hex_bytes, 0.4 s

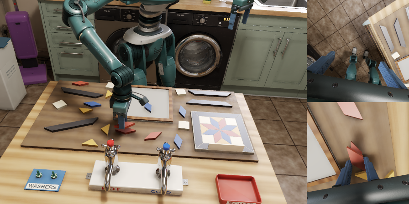R -80 685 744, 0 100 0, -13 0 -99, 30. L 423 436 1192, 0 100 0, -72 0 -69, 110. Base. Camera 1546, 3 61 79, 100 -5 0

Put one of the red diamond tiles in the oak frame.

9224637DA7EF8142C6C28800800800800800800000800800800
